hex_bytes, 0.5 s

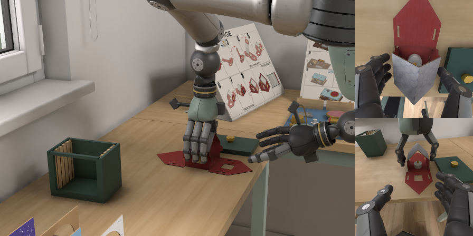R 203 485 1180, -85 39 35, 38 1 92, 90, tips 0 -54 145, 23 53 147, 0 54 147, -23 54 147. L 67 506 1254, 0 100 1, 42 -1 91, 99, tips 0 59 145, 23 -57 147, 0 -57 147, -23 -58 147. Base. Camera 550, 0 32 95, 100 1 0

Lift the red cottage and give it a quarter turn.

7156657EB95B85A8E600080075580A8008B78048008B48038008C98037FF7FB912800800800367800800800800800800800800800800800800800800800
